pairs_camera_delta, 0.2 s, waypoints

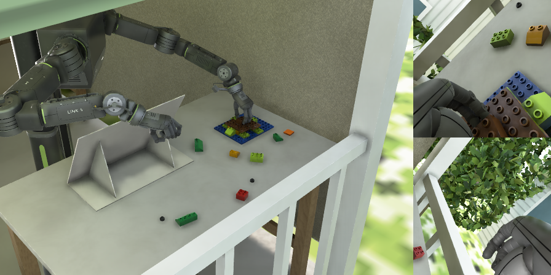R -108 8 1461, 34 79 51, 94 -28 -20, 15, tips 14 20 91, 14 59 91, 5 37 62, -8 34 55, -17 33 50. L 143 -73 1997, 1 83 55, -67 -40 62, 26, tips 12 -19 104, 19 -57 105, 4 -57 105, -8 -36 47, -18 -35 43. Base. Camera 1077, 0 -84 -55

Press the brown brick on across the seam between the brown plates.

R: position x=+1 y=+0 z=+0 grip=+1 thumb thumb_x=+0 thumb_y=+0 thumb_z=+0 index index_x=+0 index_y=+0 index_z=+0 middle middle_x=+0 middle_y=+0 middle_z=-1 ring ring_x=+0 ring_y=+0 ring_z=-1 little little_x=+0 little_y=+0 little_z=+0 | L: position x=-1 y=+0 z=+0 rotation rx=+0.2 ry=-0.2 rz=+0.2 grip=-15 thumb thumb_x=+2 thumb_y=-15 thumb_z=-4 index index_x=-1 index_y=+8 index_z=-2 middle middle_x=+0 middle_y=+8 middle_z=-3 ring ring_x=+0 ring_y=+0 ring_z=+0 little little_x=+0 little_y=+0 little_z=+0 | base forward=+0 left=+0 turn_left=+0.0
